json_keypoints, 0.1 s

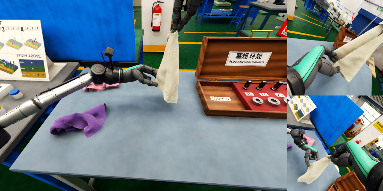R 544 -64 339, 21 14 -97, 79 56 25, 0, tips 16 43 124, 24 49 125, 7 45 124, -10 43 56, -22 41 51. L 554 -13 135, -33 -90 -30, -94 34 0, 25, tips 15 -27 124, 24 -68 125, 6 -65 126, -10 -40 66, -21 -39 60. Base. Head 4 36. Camera 149 6 444, 72 6 -70, 7 -100 -1
{"right": {"points": [518.7, -81.7, 455.4, 535.9, -70.0, 336.8, 551.6, -58.8, 341.9], "thumb": [15.9, 42.8, 124.4], "index": [23.8, 49.2, 125.4], "middle": [7.0, 45.2, 124.1], "ring": [-9.7, 42.8, 55.6], "little": [-21.7, 41.4, 51.0]}, "left": {"points": [593.2, 94.1, 171.0, 533.0, -5.8, 135.0, 574.9, -21.0, 134.9], "thumb": [14.9, -26.9, 124.3], "index": [23.6, -67.5, 125.0], "middle": [6.3, -65.3, 125.6], "ring": [-10.0, -40.4, 66.2], "little": [-21.0, -39.3, 59.6]}, "base": [0.0, 0.0, 0.000], "head": [0.071, 0.627]}

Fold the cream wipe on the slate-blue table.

{"right": {"points": [518.6, -81.7, 455.5, 535.8, -70.0, 336.9, 551.6, -58.8, 342.0], "thumb": [17.5, 64.3, 115.2], "index": [20.1, 37.7, 120.4], "middle": [4.9, 37.8, 120.0], "ring": [-10.0, 42.7, 55.5], "little": [-21.3, 41.4, 51.3]}, "left": {"points": [593.2, 94.1, 171.0, 536.9, -7.2, 135.0, 571.0, -19.6, 134.9], "thumb": [14.9, -30.9, 124.3], "index": [23.6, -63.4, 125.0], "middle": [6.3, -59.3, 125.1], "ring": [-9.8, -40.4, 65.9], "little": [-20.7, -39.3, 59.7]}, "base": [0.0, 0.1, 0.000]}
